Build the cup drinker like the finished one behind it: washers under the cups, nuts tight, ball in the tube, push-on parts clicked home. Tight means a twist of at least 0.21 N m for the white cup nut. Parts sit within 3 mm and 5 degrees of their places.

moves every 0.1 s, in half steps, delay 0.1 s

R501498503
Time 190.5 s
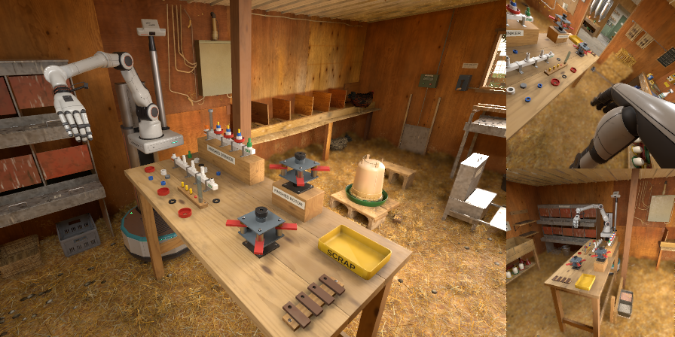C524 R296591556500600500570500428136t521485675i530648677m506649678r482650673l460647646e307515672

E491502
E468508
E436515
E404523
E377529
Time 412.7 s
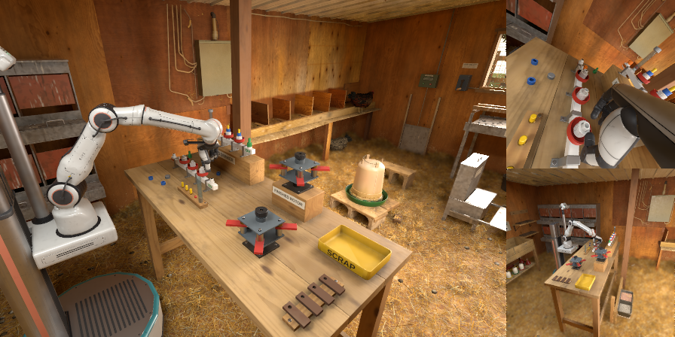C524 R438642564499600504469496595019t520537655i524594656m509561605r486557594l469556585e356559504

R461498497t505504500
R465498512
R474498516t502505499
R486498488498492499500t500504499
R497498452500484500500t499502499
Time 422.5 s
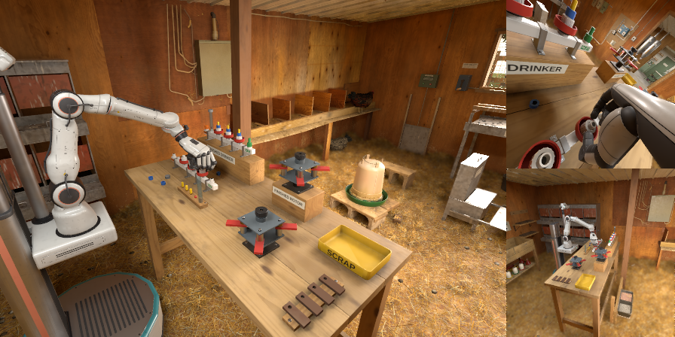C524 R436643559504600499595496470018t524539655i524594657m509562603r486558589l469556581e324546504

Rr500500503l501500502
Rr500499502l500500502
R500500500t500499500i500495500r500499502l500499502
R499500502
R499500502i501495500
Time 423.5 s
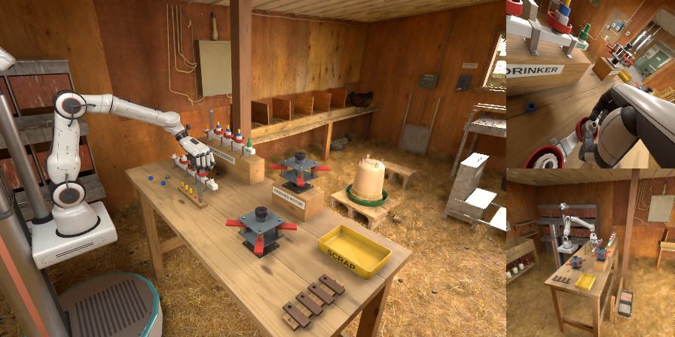C524 R436643560504600499591496460012t524541654i525587657m509562605r486557593l470555584e325547506

R498498499498534499500t504531485i506471482r500500496l501501496
R498498499498534499500m500500495r500500496l501501496
R498500499500534500500t507533483i506470482m500500495r500500496l501501496
R497500498500534500500m500500496r500501496l500501497
R497500498499526502500m500500496r500501496l500501497
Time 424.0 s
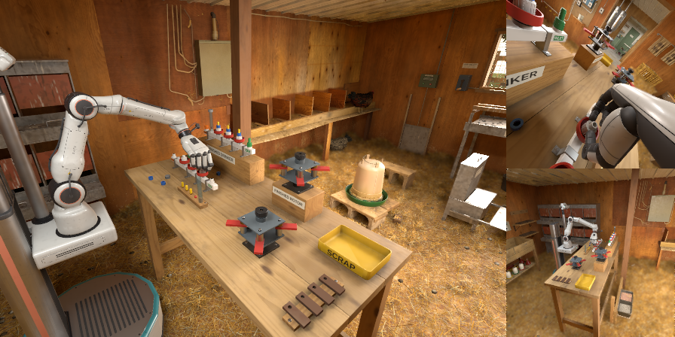C524 R436643560504600498574495432009t519543655i527585656m509561597r486557586l470557578e331550513

R497502498499514502500m500500496r499501496l500501497
Rm500500496r499501496l500501497
Rt512532482m500501497l500501497
R495502497m500502498r500502498l500501498
R495502497502510501500
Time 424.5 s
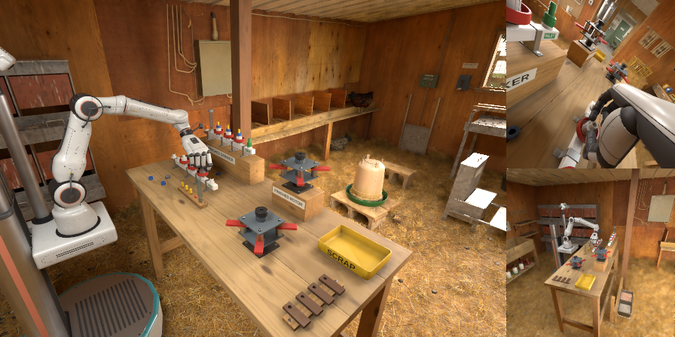C524 R436642560504600496568495427009t518544654i527585656m509562591r486559581l469559573e334552516

R495502497502522501500m500502498r500502499
R495502497499532502500
R497502498499536502500
R497502498502536501500t514532482
R495502497502536501500
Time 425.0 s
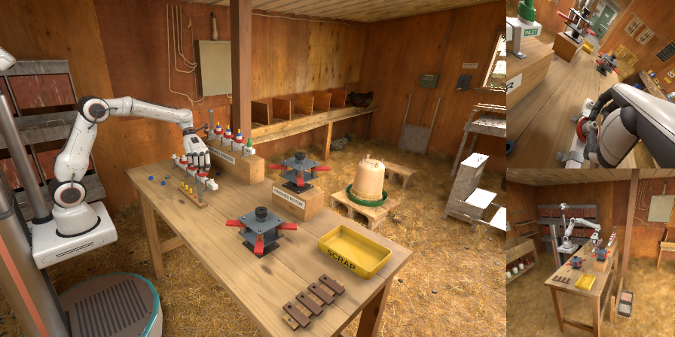C524 R436642560503600496551495414010t516544655i527586657m509564589r486561580l469559572e338555520

R495502497500530500500
Rt516533481
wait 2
Rt509518492i501484491
Rt499500500i500499500
Rt500499500i500501500
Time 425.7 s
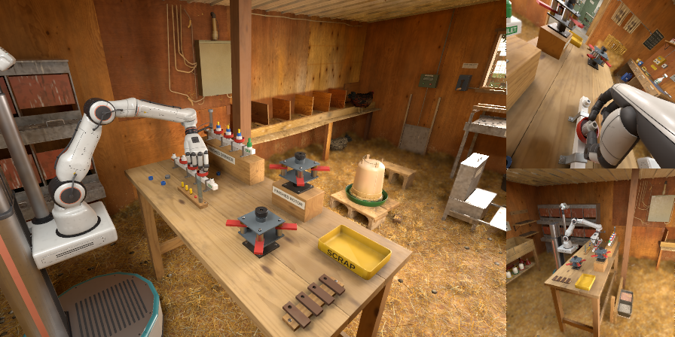C524 R436642560503600496538495408010t516544655i528586657m509564589r486561580l469559572e342557523

Rt500498500i500502500
Rt501497500i500502500
Rt500497500i500503500
Rt503495500i498507499m500498506r500500504l501498504
Rt506498500i498505499m500497510r500498505l500498504
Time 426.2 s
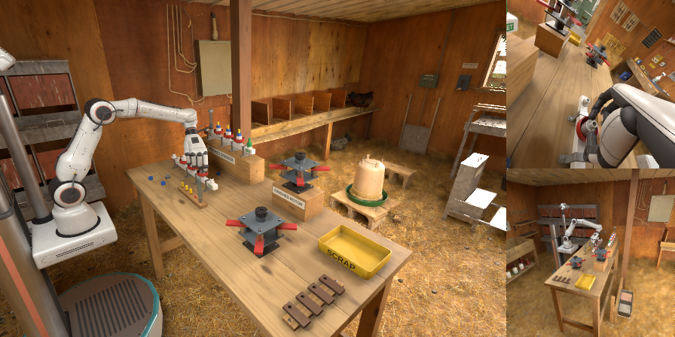C524 R435643560502600496537495407014t516541655i527589657m509564589r486561580l469559572e342558523

R498498499t506500500i497502500m500497511r500497510l501498508
Rt505501500m500500509l501498506
Rm500501506r500500505l500500504
Rt502501500r500500503l500500502
Rm500500502r500500503l500500503
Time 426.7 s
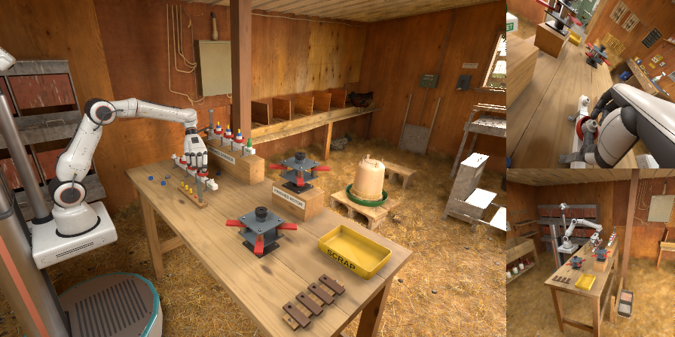C524 R435643560502600496536495407017t523539655i524594657m509562603r486558590l469556581e342558523

hold
hold
R500474497
R498452499t500497500i500503499
R494452513500498500500t500496500i500504499
